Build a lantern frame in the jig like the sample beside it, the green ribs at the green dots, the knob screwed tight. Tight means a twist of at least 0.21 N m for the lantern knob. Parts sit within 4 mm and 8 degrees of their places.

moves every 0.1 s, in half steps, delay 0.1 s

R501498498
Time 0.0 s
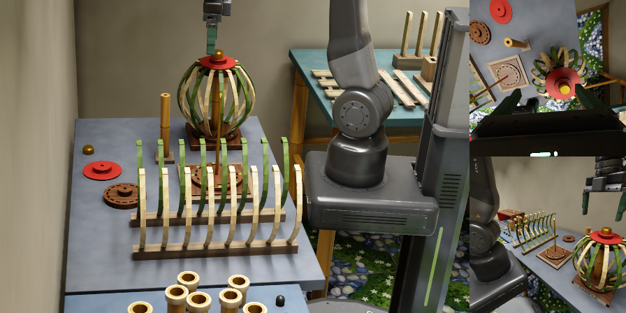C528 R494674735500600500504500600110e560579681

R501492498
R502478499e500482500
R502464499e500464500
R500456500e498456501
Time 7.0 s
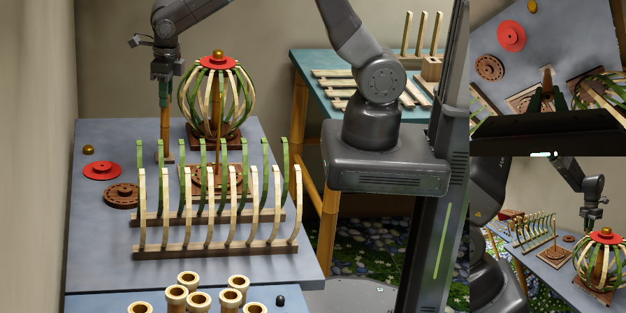C528 R466706710500600500525500597022e534586696

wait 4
R500486500
R500472500
R502456501
R504444499
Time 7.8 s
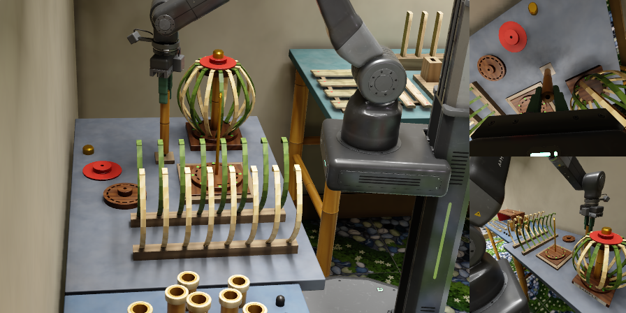C528 R465702710501600500525500597022e535585696

R509426495
R517412487500498500500
R531400477
R542394470500498500500
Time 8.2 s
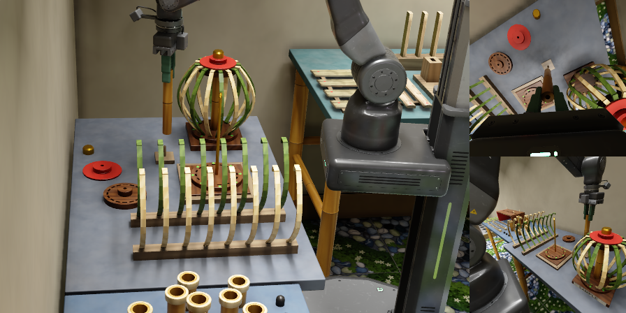C528 R468685708500600500524500597022e544579696

R548392464500498500500
R550396462500498500500
R552400455499496498500
R557406449499496498500
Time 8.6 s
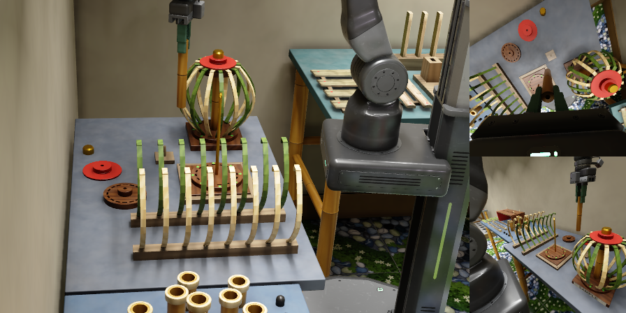C528 R478663700500600500522500597022e562571694

R565414443500496500500
R570424437500494500500
R570440437499494498500
R563458443498494499500
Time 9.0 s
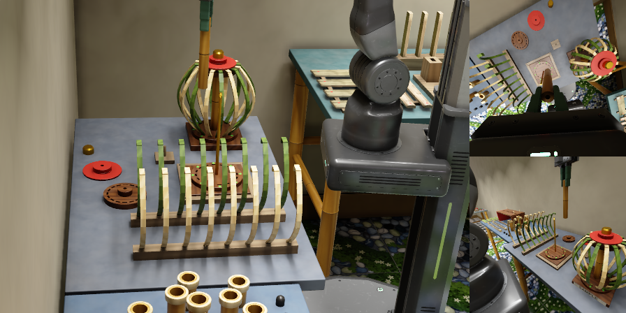C528 R491645688500600501518499598022e580567694

R547482458498494499500
R530502475
R513516488500498500500
R503518497
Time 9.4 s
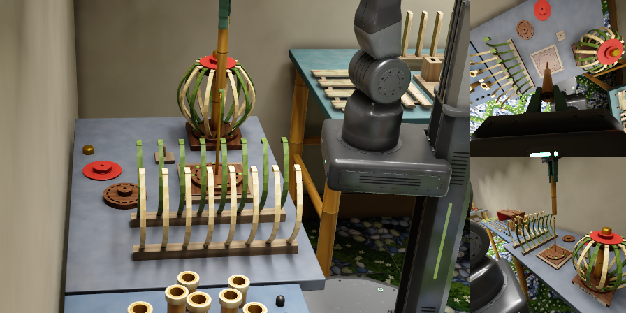C528 R500643680500600500515500599022e589566695

hold
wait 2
R500500500
hold
hold
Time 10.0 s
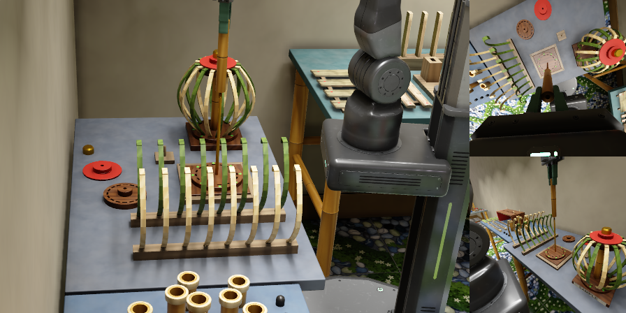C528 R500645680500600500515500599022e589566695

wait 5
R500500500
R500502500
R502504499
R502506501
R502508501
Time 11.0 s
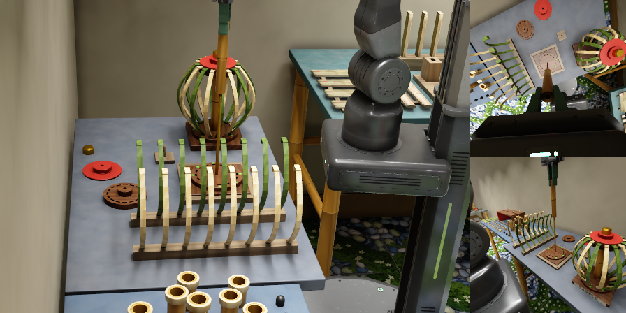C528 R500645680500600500515500599022e589566695

R501508502
R500510500
R500510500
R502508499
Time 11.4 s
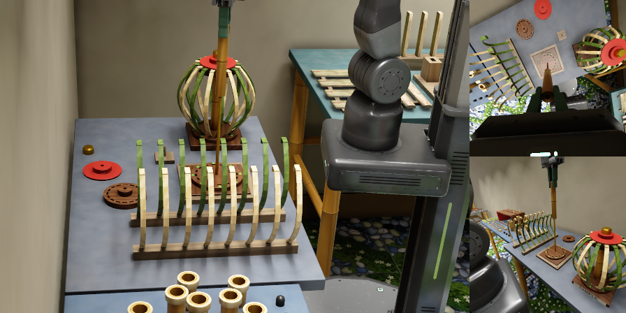C528 R500648680500600500515500599022e588566695

R502506501
hold
R501502502
R500504500
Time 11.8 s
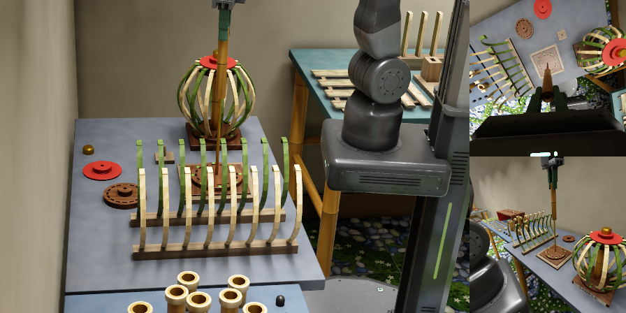C528 R500649680500600500515500599022e588566695

R500506500
hold
hold
R502500501
hold
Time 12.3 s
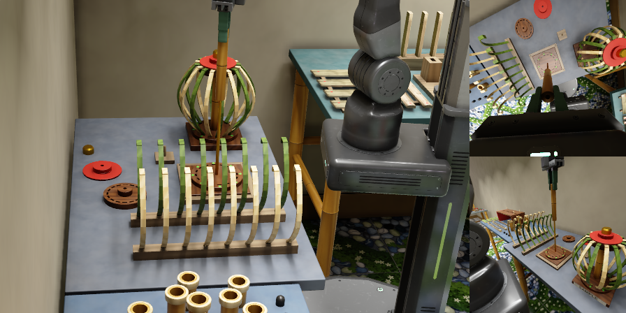C528 R500650680500600500515500599022e588566695

hold
R500514500
R500532500
R500560500
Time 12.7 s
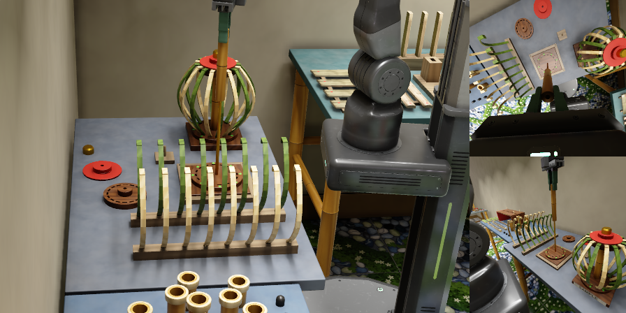C528 R500651680500600500515500599022e588566694

R501584502
R501598502
R500600500
R502600499
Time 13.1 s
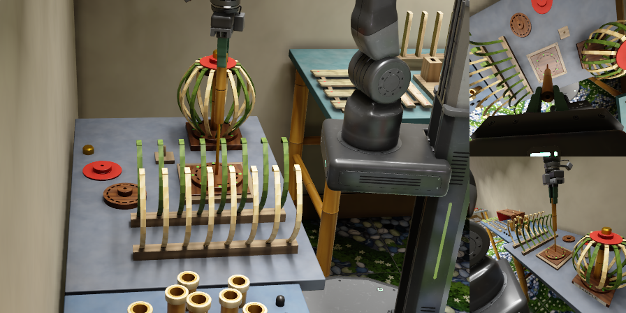C528 R500668680500600500515500599022e581567692

R502600501
R501596502
R501586502
R502562501
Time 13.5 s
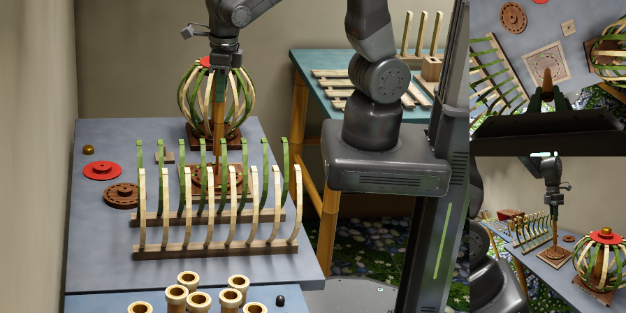C528 R500689680500600500515500599022e569569688

R502540501
R502524499
R500518500
hold
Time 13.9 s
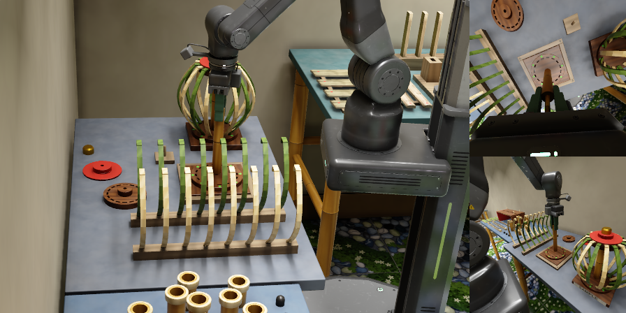C528 R500700680500600500515500599022e561572685

R502502501500500500514
hold
hold
hold
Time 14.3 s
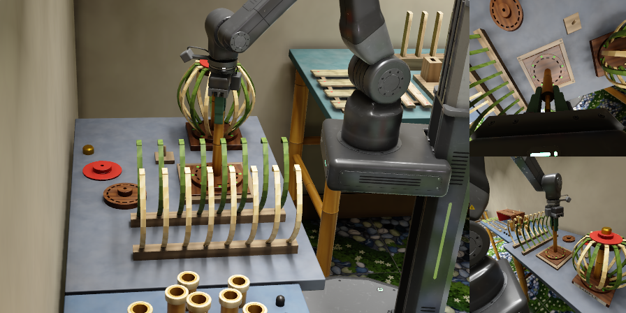C528 R500701680500600500515500599030e560572684

hold
hold
R501494502
R501490502
R500484500
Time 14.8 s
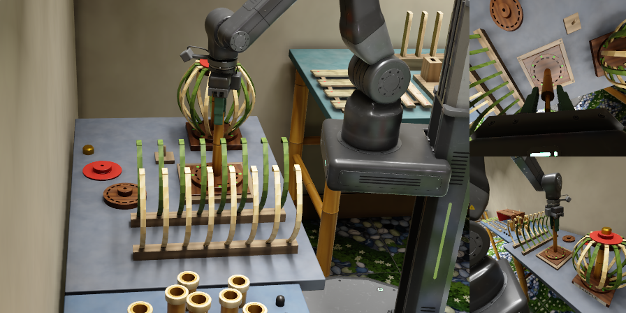C528 R500701680500600500515500599036e561572685

R502478499
R502466501
R498456501500498500525
R484466500500492500500
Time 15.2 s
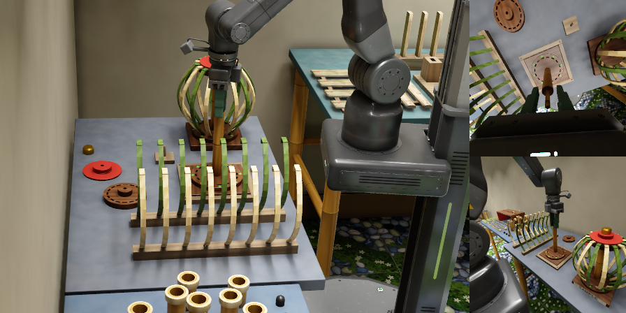C528 R500695680500600500515500599036e564571686

R465488499500486500500
R437514497500478500500
R414530490500470500500
R401544479500462500500
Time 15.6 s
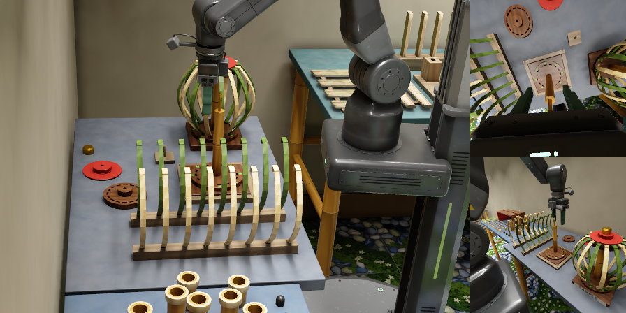C528 R490694679500600500502500600061e561572685

R400554467500458500500
R410560452500456500500
R420564441499456502500
R424570442499460502500
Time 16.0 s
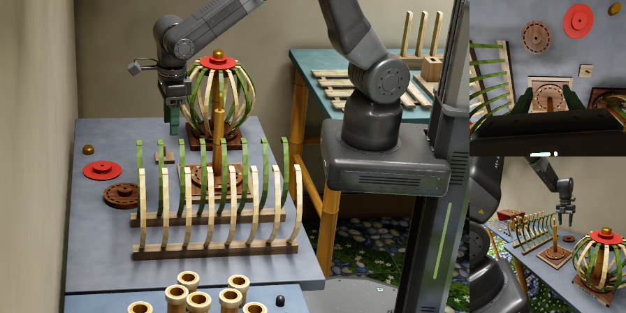C528 R469706671501600500471500596061e540584678

R426576448501464502500
R426584458501468502500
R429586468498472501500
R442580479498478501500
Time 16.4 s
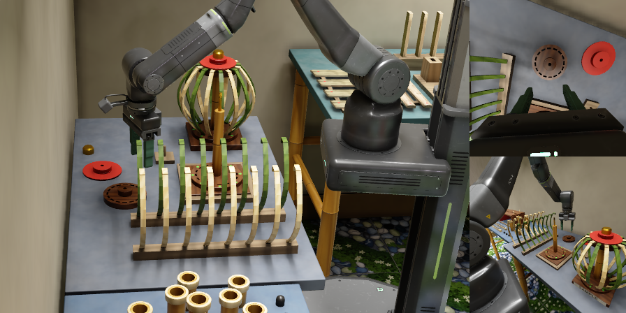C528 R453723661501600501447500585061e523600670

R459568488499486502500
R480550495499492502500
R494532500
R502516499
